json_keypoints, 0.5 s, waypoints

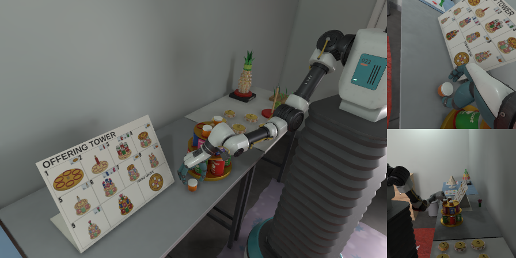R 607 -252 51, 0 0 -100, 93 -37 0, 52, tips 15 13 125, 24 80 125, 6 80 125, -10 40 66, -22 39 59. Base. Camera 1057 351 721, -51 -70 -50, -83 55 6
{"arm": {"points": [606.3, -252.1, 171.4, 573.3, -238.2, 51.3, 640.4, -265.3, 51.5], "thumb": [15.2, 12.8, 124.6], "index": [23.8, 80.2, 125.3], "middle": [6.0, 80.1, 125.4], "ring": [-10.0, 40.3, 65.8], "little": [-21.5, 38.9, 59.2]}, "base": [0.0, 0.0, 0.000]}

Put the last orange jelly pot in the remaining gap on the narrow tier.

{"arm": {"points": [606.0, -252.1, 150.6, 573.0, -238.4, 30.4, 640.1, -265.6, 30.7], "thumb": [15.4, 12.9, 124.6], "ring": [-10.0, 40.1, 65.1], "little": [-20.9, 39.3, 58.6]}, "base": [0.1, 0.0, 0.000]}
